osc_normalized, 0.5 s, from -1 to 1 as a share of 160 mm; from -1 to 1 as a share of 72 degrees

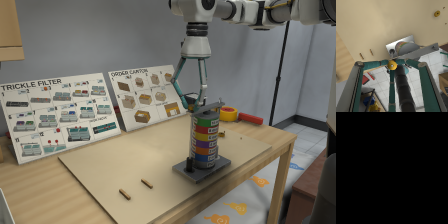R 348 -251 1073, 0 0 -100, -99 -15 0, 23, tips 0 -18 199, 16 9 199, -15 9 199. Base. Camera 204 441 1301, 29 -90 -33, -95 -31 2

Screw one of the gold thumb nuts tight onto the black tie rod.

[-0.003, -0.004, 0.007, 0.000, 0.002, -0.791, 0.90, 0.000, -0.029, 0.009, 0.039, 0.022, 0.016, -0.034, 0.018, 0.020, 0.000, 0.000, 0.000]
